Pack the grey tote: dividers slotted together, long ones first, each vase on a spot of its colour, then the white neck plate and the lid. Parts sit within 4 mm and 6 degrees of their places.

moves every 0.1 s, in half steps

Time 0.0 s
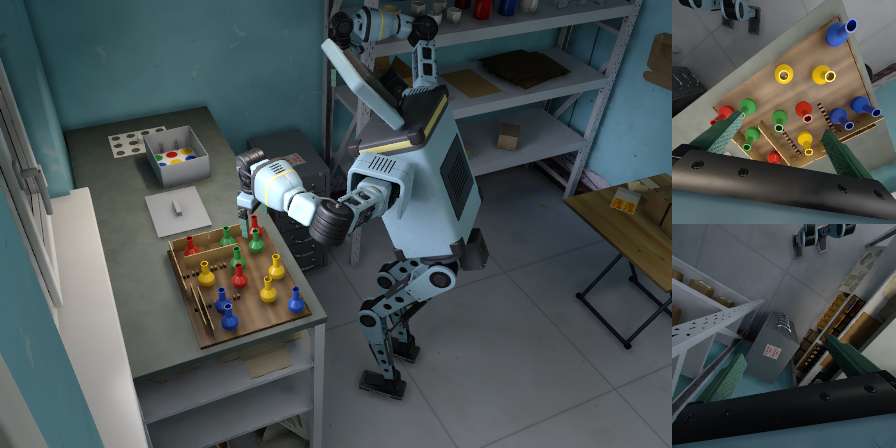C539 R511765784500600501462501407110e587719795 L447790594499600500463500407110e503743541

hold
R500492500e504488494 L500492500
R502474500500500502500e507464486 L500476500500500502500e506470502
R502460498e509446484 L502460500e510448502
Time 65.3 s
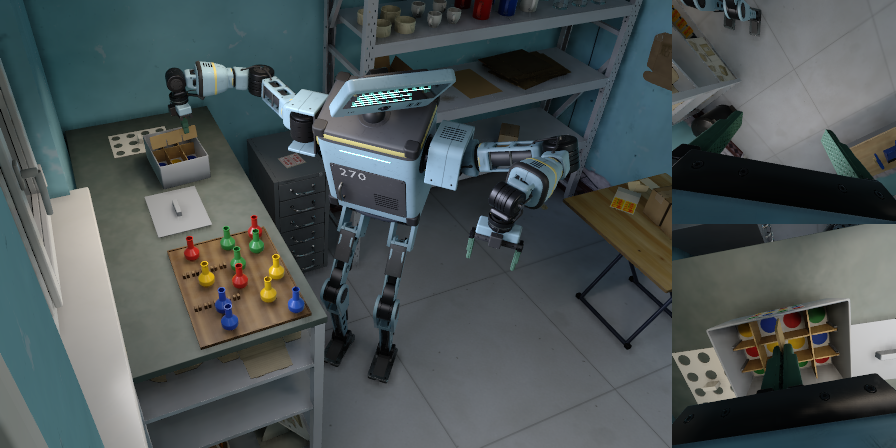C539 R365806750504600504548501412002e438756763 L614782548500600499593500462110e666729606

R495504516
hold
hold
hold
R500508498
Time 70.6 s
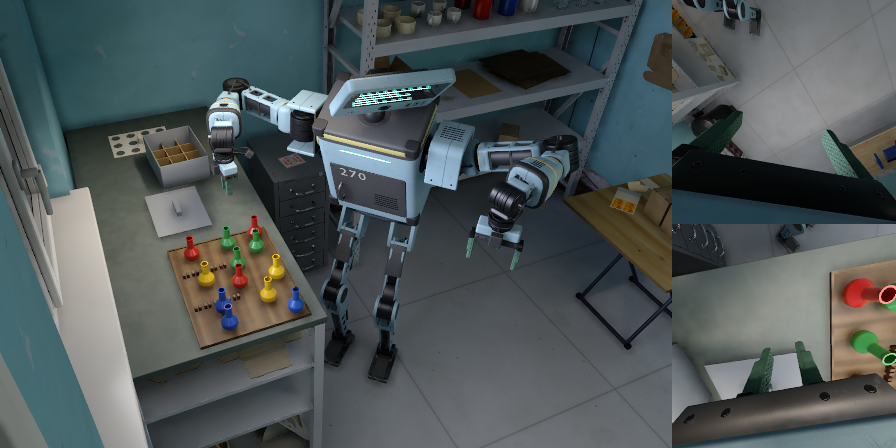C539 R416815666499600500547501412032e415761742 L614782548500600499593500462110e666729606

R558500405500500498504
R558496405
R558500407
R558500407
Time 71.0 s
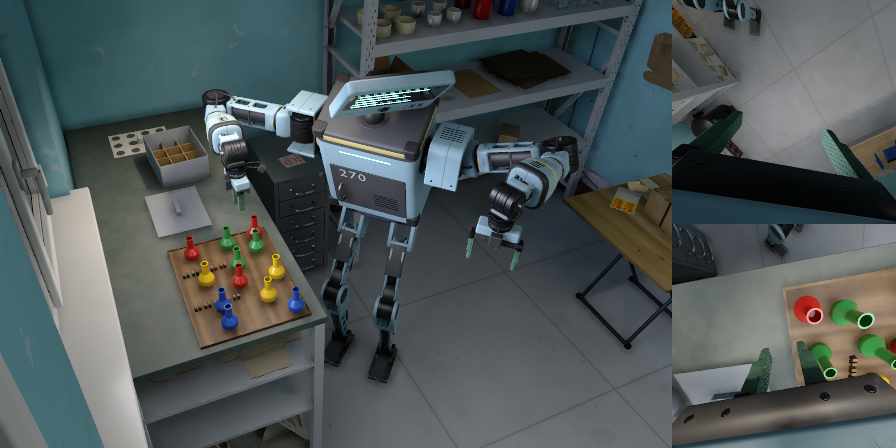C539 R429815645499600501547501412036e401761717 L614782548500600499593500462110e665730606

R556500407498500500504e474494369
R554500413
R546500424
R534504446
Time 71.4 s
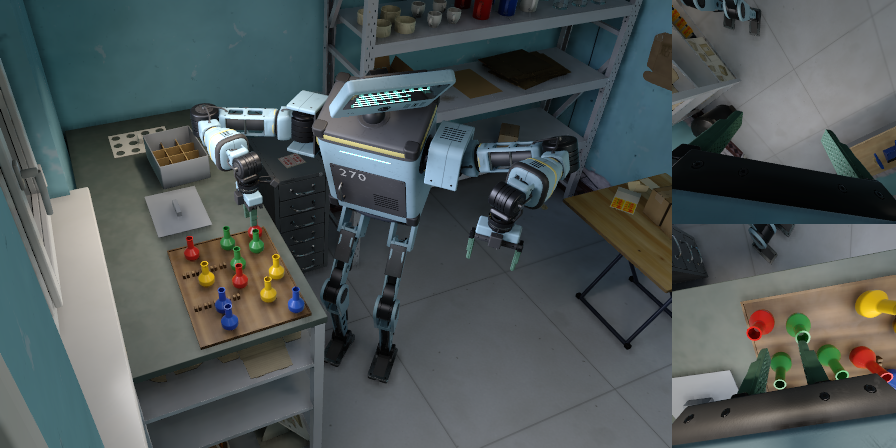C539 R441816627499600500547501412040e397760690 L614782548500600499593500462110e665730606

R520504467
R509502486
hold
R500500500
hold
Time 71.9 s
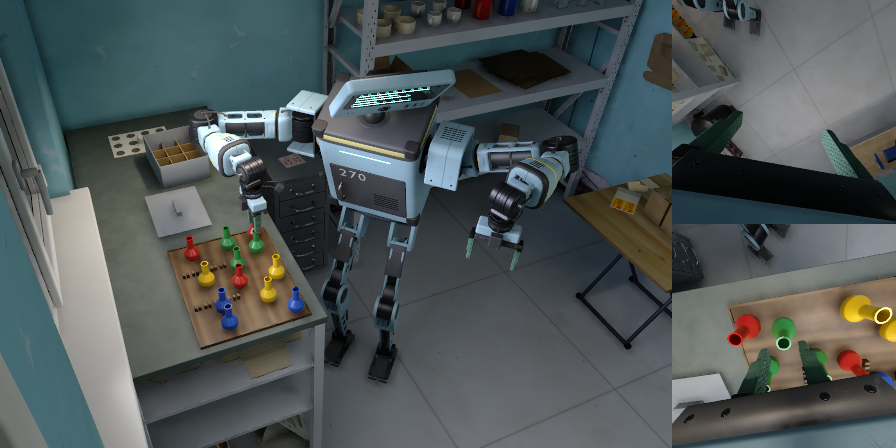C539 R443816622499600500547500412040e398760684 L614782548500600499593500462110e666730606

R500502500
R500510502
R502518502
R502528502500502500500
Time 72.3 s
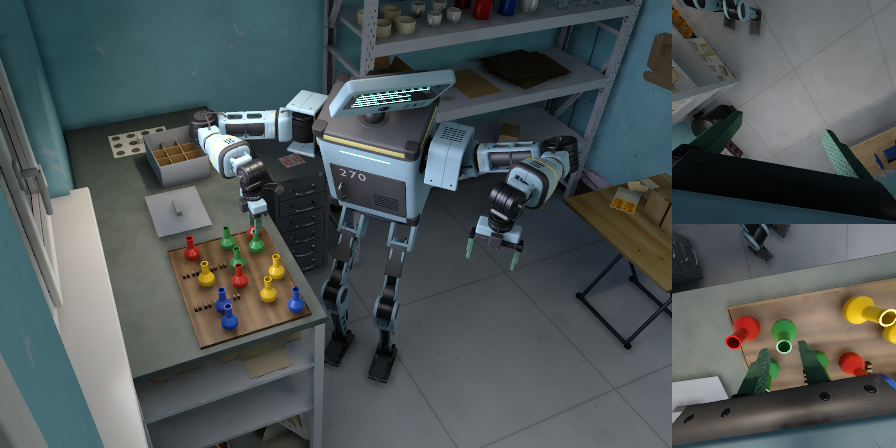C539 R444819622500600500547500412040e398761684 L614782548500600499593500462110e666730606

R500534500
R500530500
R500522500
R500512500
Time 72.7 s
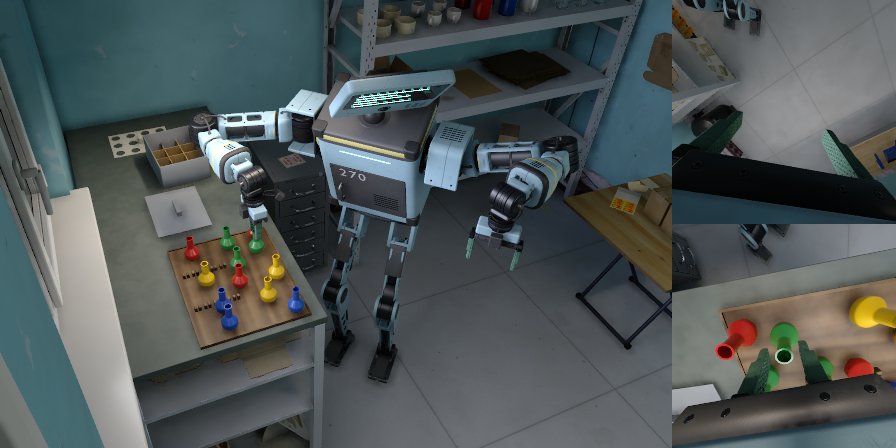C539 R444825623500600500546500411040e398763684 L614782548500600499593500462110e666730606

R500506500
hold
R500500500500500500460
hold
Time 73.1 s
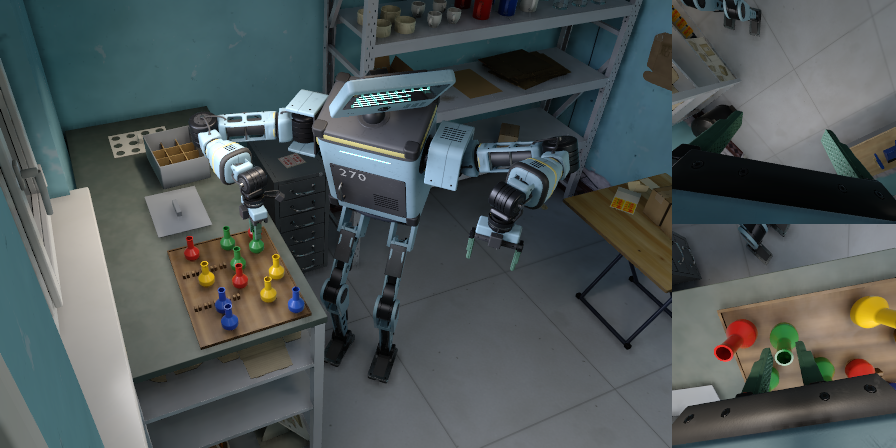C539 R444825623500600500546500411033e398764684 L614782548500600499593500462110e666730606

hold
hold
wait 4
R500488500
R500472500
